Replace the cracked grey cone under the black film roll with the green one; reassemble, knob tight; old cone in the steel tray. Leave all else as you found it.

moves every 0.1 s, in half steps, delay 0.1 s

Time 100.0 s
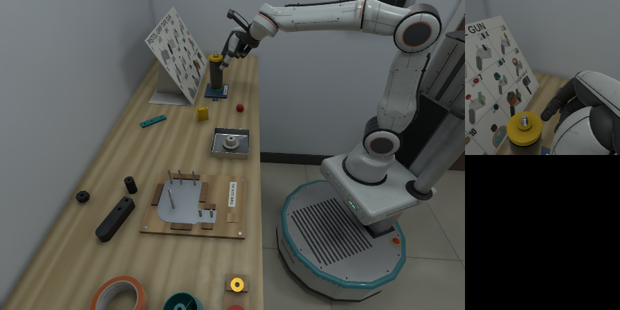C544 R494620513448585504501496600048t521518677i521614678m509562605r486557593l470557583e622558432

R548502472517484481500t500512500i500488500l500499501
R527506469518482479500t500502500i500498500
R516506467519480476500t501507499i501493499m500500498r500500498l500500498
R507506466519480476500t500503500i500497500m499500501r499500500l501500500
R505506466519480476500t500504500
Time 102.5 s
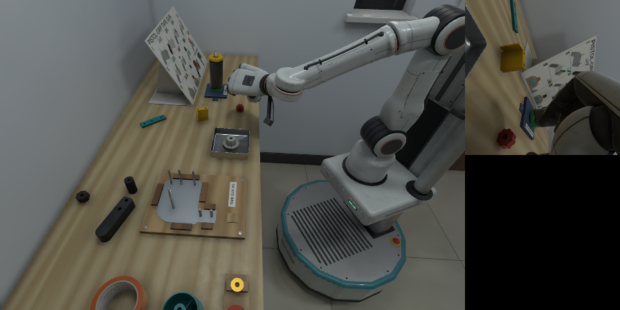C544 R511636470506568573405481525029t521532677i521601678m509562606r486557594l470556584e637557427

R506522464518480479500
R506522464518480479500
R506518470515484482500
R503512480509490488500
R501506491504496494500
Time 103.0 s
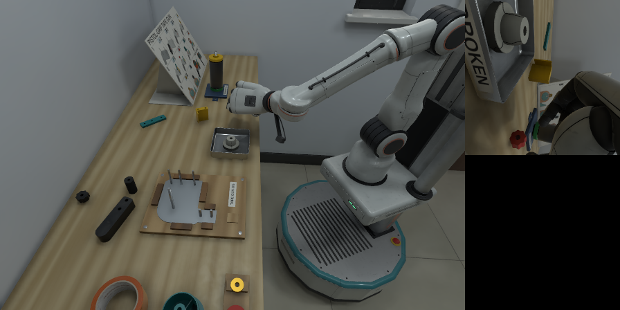C544 R512640461503553584400496506029t521532677i521601678m509562606r486557594l470556584e635557427

hold
hold
hold
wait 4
R498506507
R497514516
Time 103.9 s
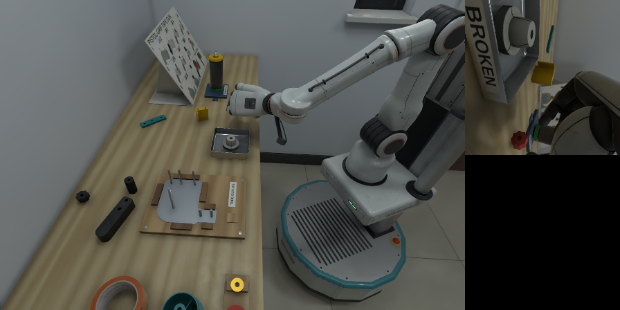C544 R512641460504553585400498506029t521532677i521601678m509562606r486557594l470556584e634557426

R493528528
R489536540
R490536544
R494532543498500501500t500504500i500496500
R499522532t500506500i500494500
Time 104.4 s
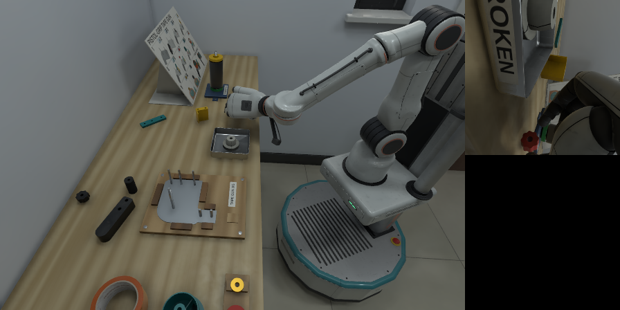C544 R510649469504553585400498506029t521532677i521601678m509562606r486557594l470556584e629557426

R501514521i500493500
R501504510t500504500i500493500
Rt500504500i500493499
R500498500t500504500i500493499
Rt500504500i500494500
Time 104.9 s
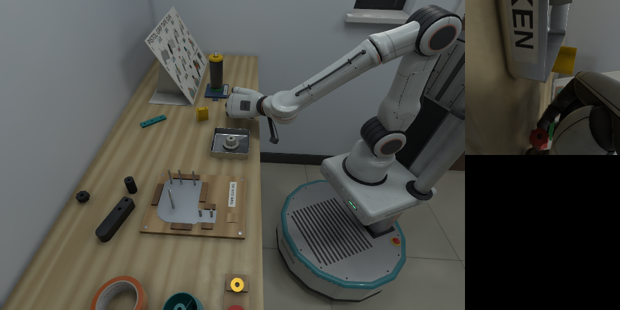C544 R510652474504554584400498506017t522539677i522592678m509562606r486557594l470556584e627557426

Rt500502499i500498499
Rt501510497i501491497m500500497r500501497l501500498
Rt501517495i502484494m500499495r500500496l501501496
Rt502519495i503482495m500499495r500500496
Rm500500495r500500496l501501496
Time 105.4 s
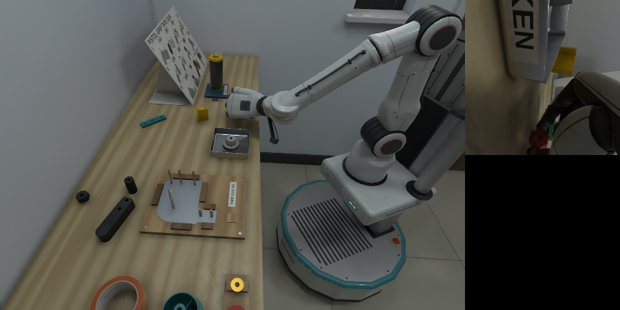C544 R510652474504553584400498506013t522541676i522588677m509562603r486557591l470556582e627557426

Rt502519495m500500495r500500496l501501497
R500496500i502483494m500500496r500501496l500501497
R501486497499502503500m500500496r500501496l500501497
R501472497495504504500m500500496r500501496l500501497
R498454501486508509500
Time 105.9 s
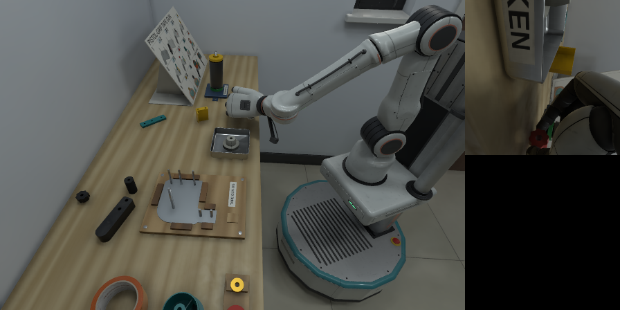C544 R510651474504554584400497507012t522541676i522588678m509562596r486558585l470558577e628557426

R498442505478514516500m500500496r499501497l500501497
R496442512473516520500
R496448518473518518500m500501497r500502498l500501498
R497454522473518518500
R497454520475516519500m500502499r500502499
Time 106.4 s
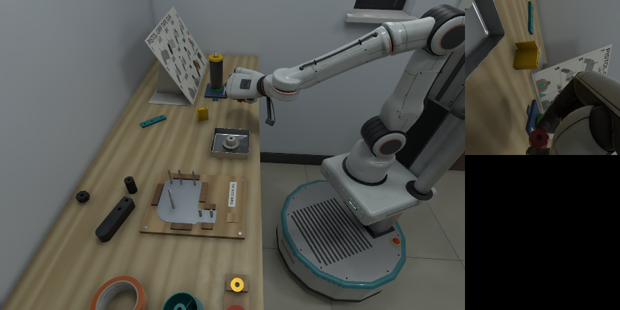C544 R509639475505570571403486520012t522541676i522588677m509562590r486559581l469560573e636557426

R495454521475516519500
R494454524475518519500
R494456525475516519500
R494456525475516519500
R494456525475516519500
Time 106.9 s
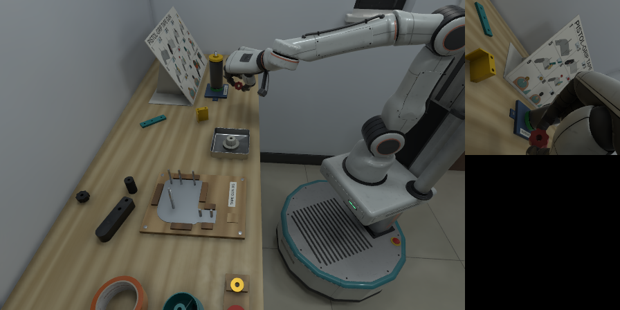C544 R507627480501586551411477540013t522541676i522588677m509564589r486561580l469560572e639557426

R492456526475516519500
R492456526475518519500
R491456529473518520500
R490456531475516519500
R490456531475516519500
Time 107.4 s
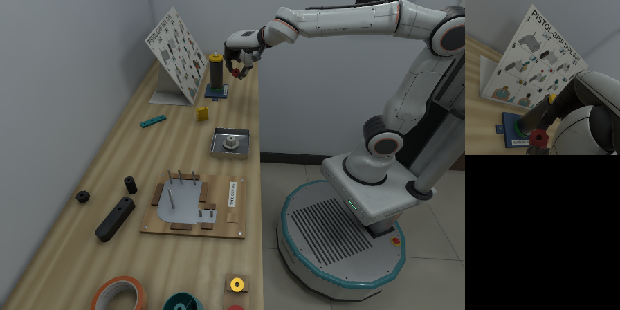C544 R504616486490595528425474560013t522541676i522588677m509564589r486561580l469560572e639557425

R488456532475518519500
R487456534475518519500
R485458535475516519500
R482458538476516521500
R479464542475516519500
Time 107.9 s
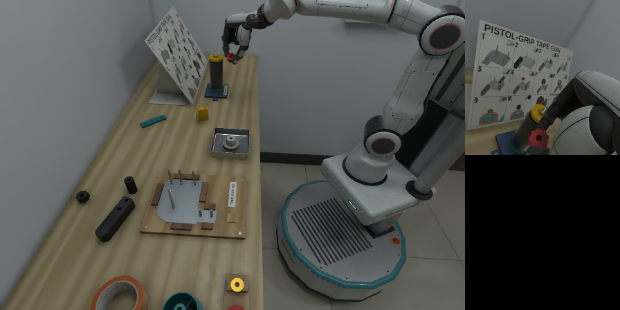C544 R499604494475597507440479577013t522541676i522588677m509564589r486561580l469560572e634557426

R476472547475516519500
R473484554475518519500
R470494558475518519500
R467504556477516519500
R471514551483512517500
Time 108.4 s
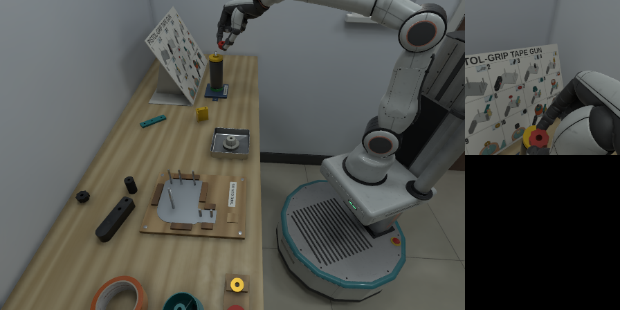C544 R491598507458590489457491590013t522541676i522588677m509564589r486561580l469560572e624558433

R482522532489508510500
R494522513496504506500
R501514502
hold
hold
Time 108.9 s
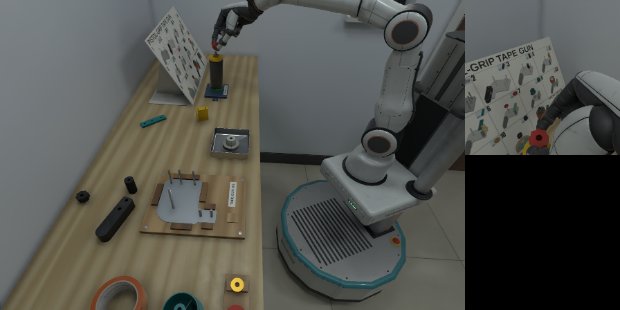C544 R486603515450585482463497593013t522541676i522588677m509564589r486561580l469560572e619559437

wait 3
R501498497
hold
R501496497
hold
R501498497
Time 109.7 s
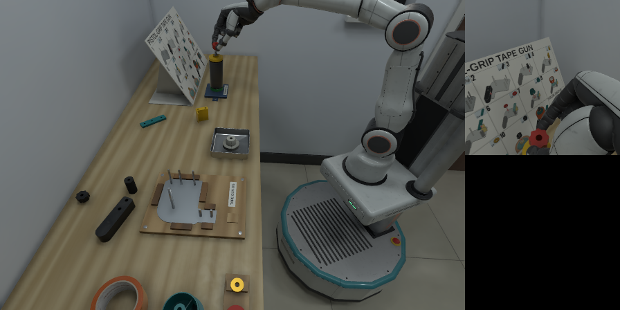C544 R486603514450585483463497593013t522541676i522588677m509564589r486561580l469560572e620559437

hold
R499500498
R497504499
R496508499
R498510501
R502510499
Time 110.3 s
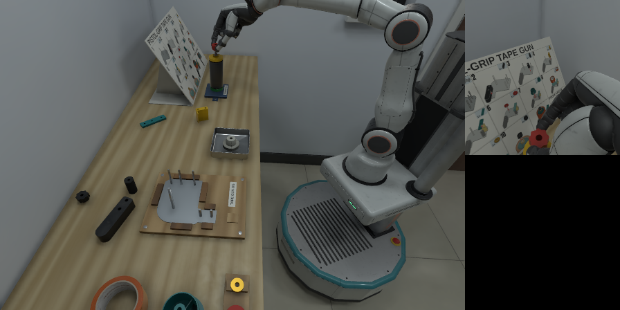C544 R485604514450585483463497593013t522541676i522588677m509564589r486561580l469560572e619559437

R504510499
R501510497
R501510497
R501510497
R502508499
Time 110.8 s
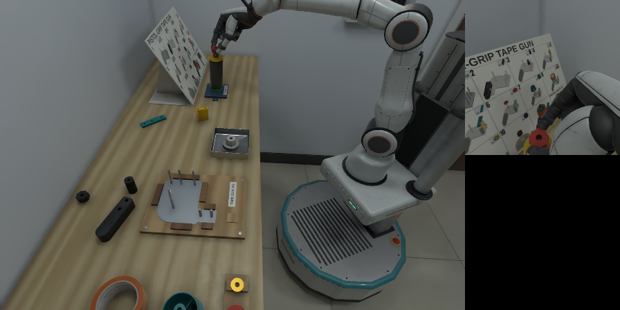C544 R485607514449585483463497593013t522542676i522588678m509564589r486561580l469560572e619559437

R502506499
R501498497
Rt500517495i503481494r499501499
hold
hold
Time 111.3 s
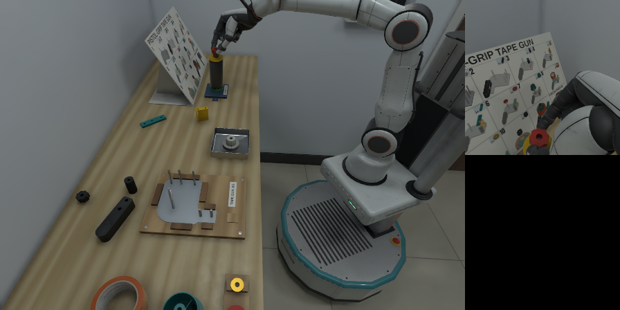C544 R485608514450585483463497593012t522543676i522589678m509564589r485561579l469560572e619559437

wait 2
R501500497500514500500
R502500495498528501500
R502500493500534500500
R502500493499534498500t501512497i503485496
R502500493499534498500t500504499i501495499
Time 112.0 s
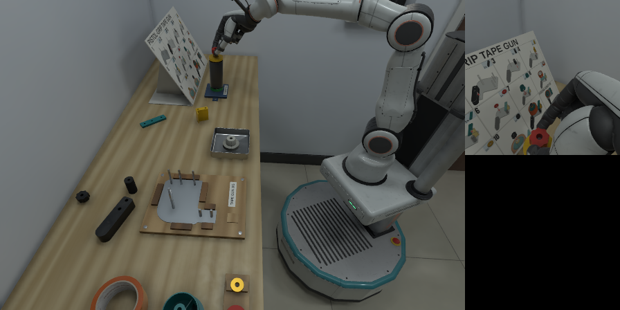C544 R485608514447585493482497598012t521543676i522589678m509564589r485561579l469560572e620559435

R502500495502532499500t500499500i499500500
R501498497502520499500t500498500i499501500
Rt500498500i500501499
Rt500498500i500502499
Rt500496500i500504500
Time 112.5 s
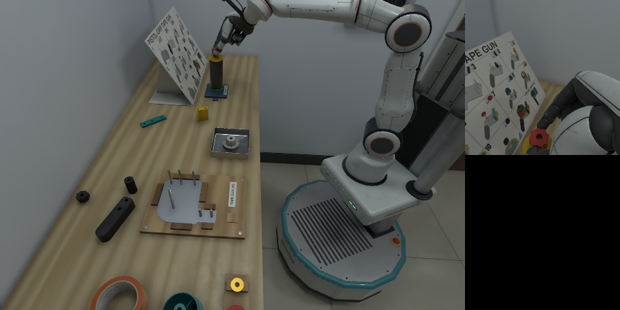C544 R485608514447585503500497600016t521540676i522592678m509564589r485561579l469560572e617559434

R505498507499500492500
R503496514499500485500t500498500i500503500m500500503r500499502l500499502
R485496518500498489500i500502500m500498510r500500505l501497507
R471498521501496496500m500498510r501500505l501497507
R473500531500496500500t502504500r500500504
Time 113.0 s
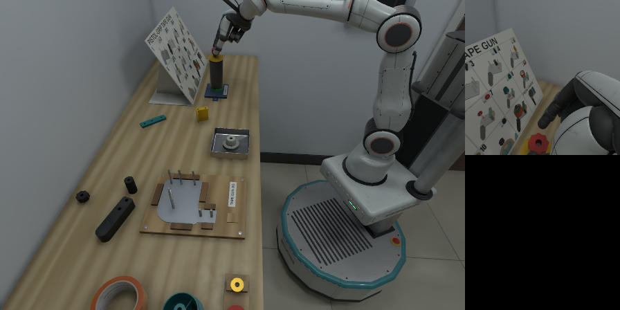C544 R484607517453588502499498600026t520532676i522597678m510562596r486561583l469557577e613560437

R485500541501496502500t502507500r500499502
R505498545503494501500t501510499r499499502
R523498541503494501500t498513499r500499502
R540498530503494501500t493516498
R549500512500494500500t489511498r500499501
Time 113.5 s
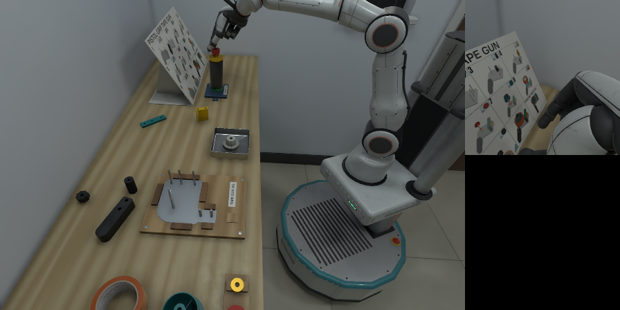C544 R482607526453588500495497600020t531538677i522597678m509562600r486559587l469557580e608562441

R543502491500494500500t488502499r500499501
R530502472501494502500t494497500r500499501l501500501
R514498463502494499500t500494501m499500503r500499502l501500502
R500498460502494499500t503493501r500500503l500500502
R482498466500494500500t503494501m500500503r500500503l500500502
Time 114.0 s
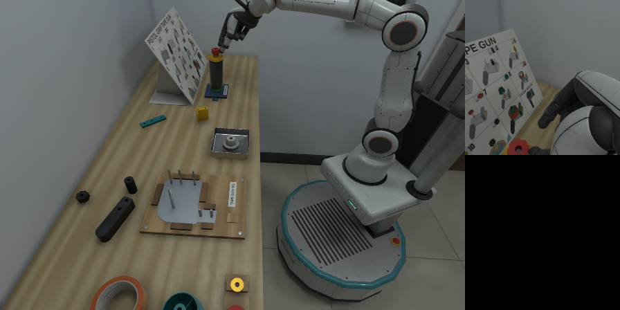C544 R490608521453588498489497599017t518541676i522597678m509562601r486558590l469556581e617559437

R467498473t504494501m500500503r500499502
R459500491498496501500t505496501r500499502l501499501
R456500507500494500500t506499500l501499501
R466500525500494500500t506502500
R479500537500496500500t504506500
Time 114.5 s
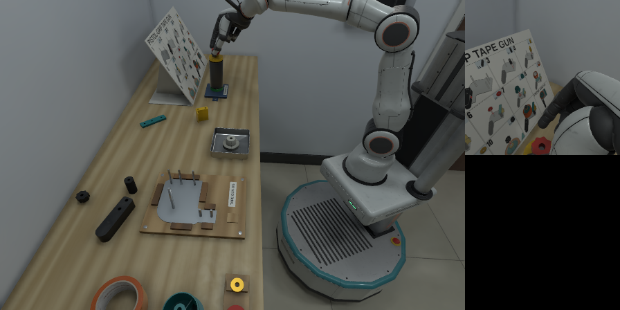C544 R481608518454589495484497599028t522530677i522597678m509561604r486557593l470555583e613560438

R498498543501496502500t501508499
R515498541501496502500t498511499
R534498535501494502500t493513498
R546500522t491511498
R549502500500494500500t488502499
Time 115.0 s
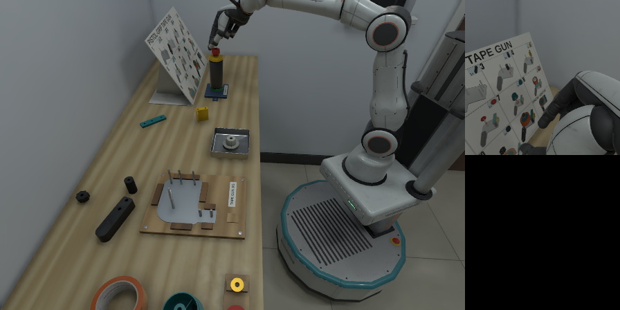C544 R483607527454588493480497598016t532542676i522597678m509561604r486557593l470555584e610562442

R537504478502492499500t487496500
R519502464502492499500t489493501
R504498458500494500500t495493501
R487498462500496500500t502495501
R473498471500496500500t505496501
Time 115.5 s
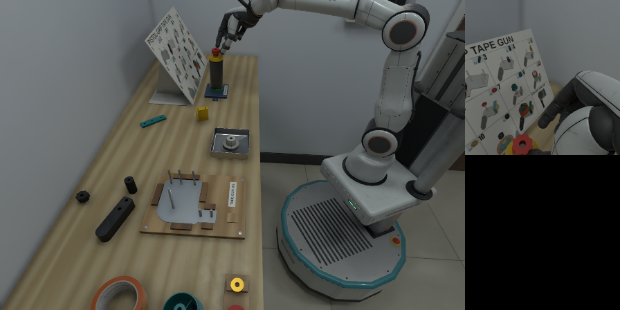C544 R489608519454588491475497597020t516538676i522597678m509561604r486557593l470555584e618559437

R463500486499494498500t506498501
R458500502500494500500t507500501
R463500522500494500500
R474500535500494500500t504506500
R492498543501496502500t502508499
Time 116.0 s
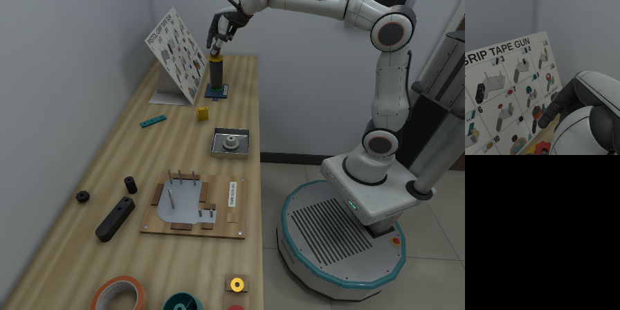C544 R479608519456589488469497595029t523529678i522597678m509561604r486557593l470555584e611561440

R512498545501496502500t499511499
R529500539501494502500t494513498
R542500528501494502500t490511498
R546502505500494500500t488502499
R541504483500494500500t488496500
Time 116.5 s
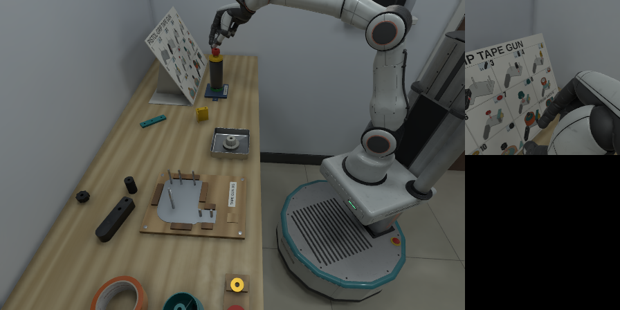C544 R484608527455588486466497594013t527545675i522597678m509561604r486557593l470555584e610562444

R527502469502494499500t490493501
R511500460502494499500t493491501
R492498460500494500500t501494501l500500501
R481498464500494500500t505495501
R485500471t506497501
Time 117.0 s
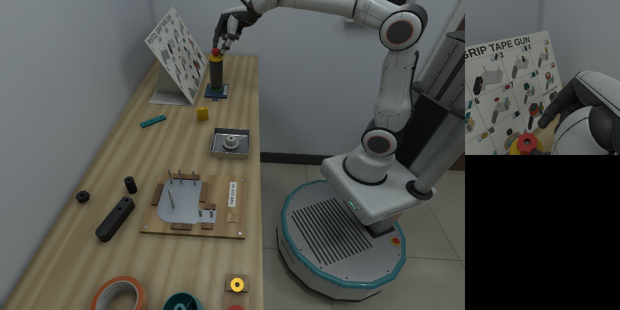C544 R487608518456588484461497592021t515537676i522597678m509561604r486557593l469555584e617560439

R496498478t507498501
R504498486t504500501
Rt501501500
Rt499502500m500501501r500500501
hold
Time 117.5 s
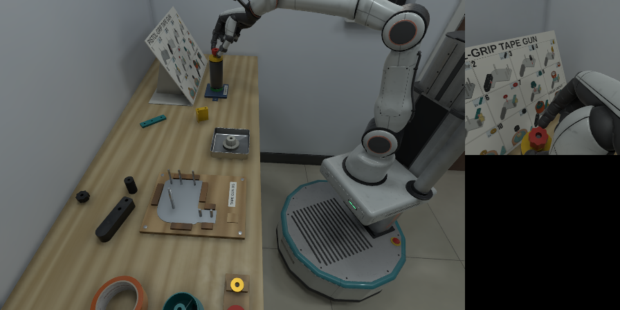C544 R486608514456588484460496592023t522535677i522597678m509561604r486557593l469555584e618559437

hold
hold
R499498509
R493498517
R479498514
R466498506500500500500
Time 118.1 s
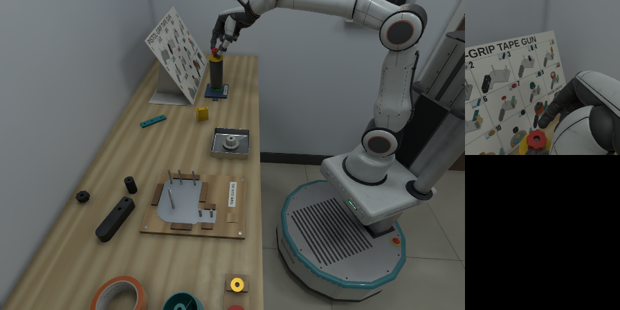C544 R485608516456588484460497592024t521535677i522597678m509562605r486557594l469555585e616560439

R463500515
R472500529t502507499
R489500540t500510498
R505498543t497512498
R525500540t493514497
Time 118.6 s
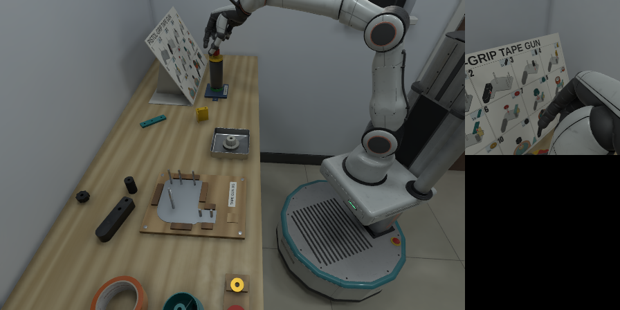C544 R477608521456588483460498592031t528528678i522597678m509562605r486557594l469555585e608563444

R540500530t489509498
R546502509t488501499
R543502489t491496500
R530498472t500494501
R518498462t503494502
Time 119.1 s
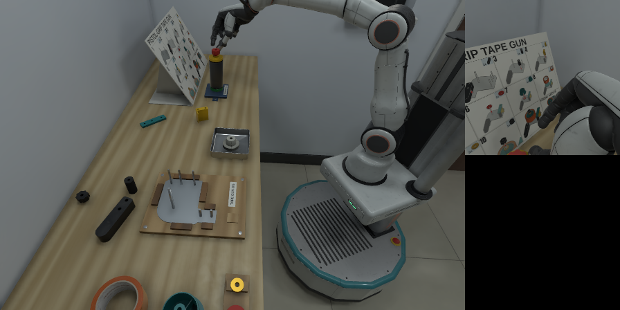C544 R486609526456588484460497592016t518542675i522597678m509562605r486557594l469555585e613561443

R500500460
R485498463t503497501
R469500473t505497501
R459500485
R459502504t507502500
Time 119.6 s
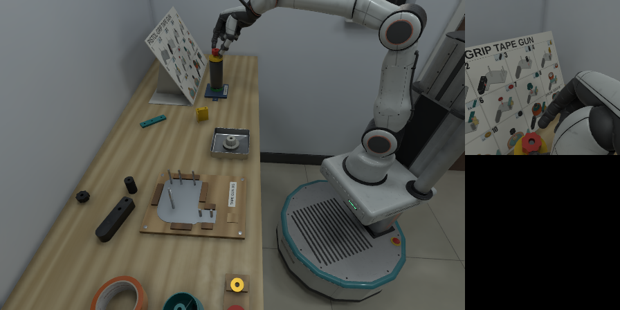C544 R485608517456588484460496591025t517533677i522597678m509562605r486557594l469555585e616560439

R466500523t505505500
R479498537t503506499
R493496541t500508499
R495480534t496512498
R494466524t492510498i500504500
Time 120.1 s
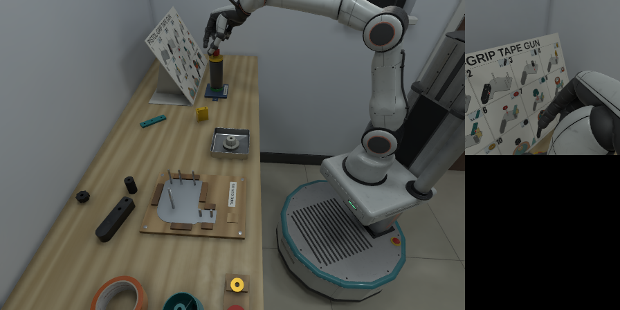C544 R477609521456588483460497592031t530527678i522597678m509562605r486557594l469555585e608563444

R502470506500494500500t492506498
R511482488500488500500t497496500
R524486477501478502500t499495501
R529486468501470502500t500495501
R531488468500468500500
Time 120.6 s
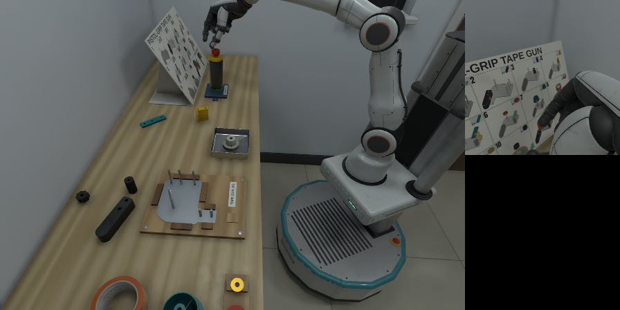C544 R479603522458588480452497587026t521534676i522601678m509562605r486557594l469555585e608563446

R528494471500470500500
R520498478498474501500
R512500485498482501500
R506498492
hold
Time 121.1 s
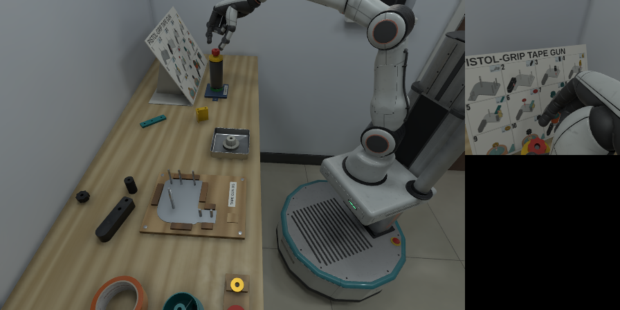C544 R485602515464588470432496573029t521532677i522601678m509562605r486557594l469555585e612562445

R504498499
hold
hold
R501504497500502500500
R501512497500508500500
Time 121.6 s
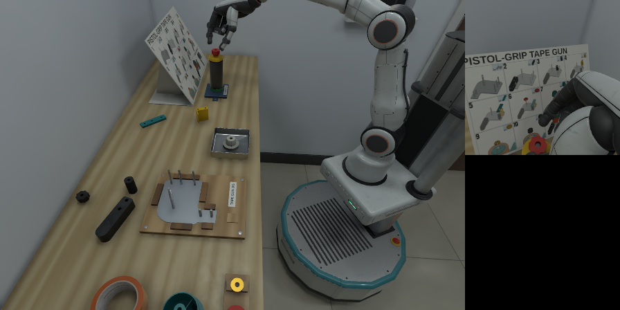C544 R485602514464588469431497572029t521532677i522601678m509562605r486557594l469555585e612562445

R503524497500514500500
R505530496500518500500t500504500i499498500
R503524497502516499500t500506500i499496500
R501514497502512499500t500506500i500496500
R502506499t500505500i500495500
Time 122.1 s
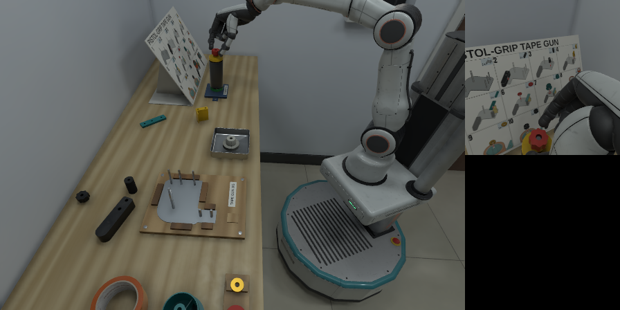C544 R486608514460588474440497580025t521535677i521600678m509562605r486557594l469555585e615560442

R501502497t500504500i500495500
Rt500504500i500495500
Rt500505500i500495500
R502498499i500495500
Rt500504500i500499500
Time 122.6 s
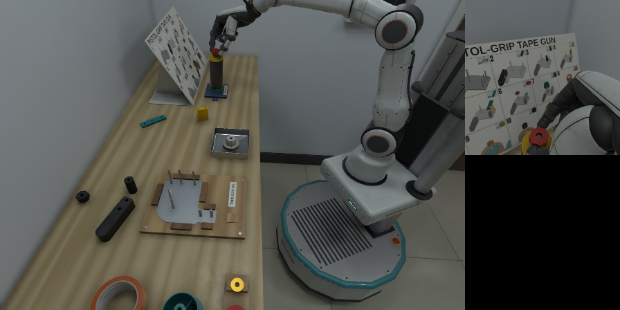C544 R486609514460588475442497582014t521542677i522593678m509562605r486557594l469555585e615560441

Rt500506498i500493498r500500499
Rt501517494i502482494m500500496r500500496l501501497
Rt502528490i504471490l501501496
Rt503530489i505470489m500500495r500500496
Rm500500495r500500496l501501496
Rt503529490r500500496
